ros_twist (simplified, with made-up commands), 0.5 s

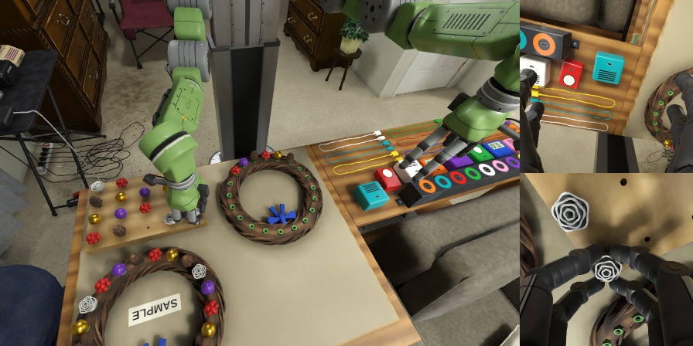R 530 -307 67, 0 0 -100, -89 45 0, 5, tips 19 -10 146, 18 11 146, -18 10 146, -18 -10 146. L 643 227 257, 0 0 -100, 19 -98 0, 126, tips 18 74 147, 18 -74 147, -18 -74 147, -18 74 147. Base. Camera 833 -258 627, -54 22 -81, 30 95 6

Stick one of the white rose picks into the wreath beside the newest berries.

right_twist: {linear: {x: 0.000, y: 0.000, z: 0.025}, angular: {x: 0.00, y: 0.00, z: 0.00}}
right_gripper: {position: 0.000}
right_thumb: {thumb_x: -0.001, thumb_y: 0.004, thumb_z: 0.000}
right_index: {index_x: 0.000, index_y: -0.003, index_z: 0.000}
right_middle: {middle_x: 0.000, middle_y: 0.000, middle_z: 0.000}
right_ring: {ring_x: 0.000, ring_y: 0.002, ring_z: 0.000}
left_twist: {linear: {x: 0.000, y: 0.000, z: 0.000}, angular: {x: 0.00, y: 0.00, z: 0.00}}
left_gripper: {position: 0.126}
left_thumb: {thumb_x: 0.000, thumb_y: 0.000, thumb_z: 0.000}
left_index: {index_x: 0.000, index_y: 0.000, index_z: 0.000}
left_middle: {middle_x: 0.000, middle_y: 0.000, middle_z: 0.000}
left_ring: {ring_x: 0.000, ring_y: 0.000, ring_z: 0.000}
cmd_vel: {linear: {x: 0.000, y: 0.000}, angular: {z: 0.000}}
